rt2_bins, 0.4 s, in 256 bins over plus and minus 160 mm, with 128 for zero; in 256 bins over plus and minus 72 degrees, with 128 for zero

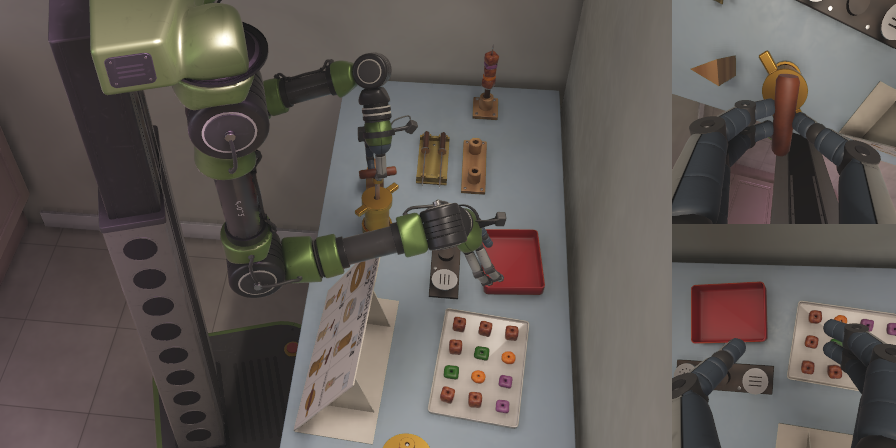R 553 -180 944, 49 -8 -87, -17 -99 0, 74, tips 0 -46 145, 12 45 147, -12 45 146. L 383 100 955, 0 1 -100, -4 -100 -1, 13, tips 0 15 144, 12 -15 146, -12 -15 145. Base. Camera 88 -1247 2409, 9 64 -76, 98 -18 -3

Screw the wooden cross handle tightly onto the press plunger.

0 127 128 128 128 128 128 105 128 128 128 128 128 128 128 128 128 128 128 128 129 128 210 255 128 128 128 128 128 128 128 128 128 128 128 128
